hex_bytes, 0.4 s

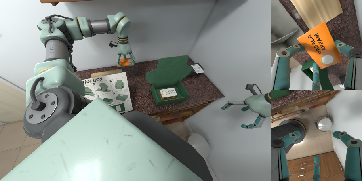R 527 456 164, 1 100 0, 83 -1 -56, 101, tips 0 -59 147, 51 29 147, -51 29 146. L -71 422 528, 0 100 0, -19 0 98, 80, tips 0 60 146, 33 -24 146, -35 -24 146. Base. Head 37 55. Camera 1484, 0 82 57, 100 0 0

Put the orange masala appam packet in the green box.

80080480180080080048B8008008008008008008008008004C93FD6FC8008008008A3800800800800800800800800800800800800800800
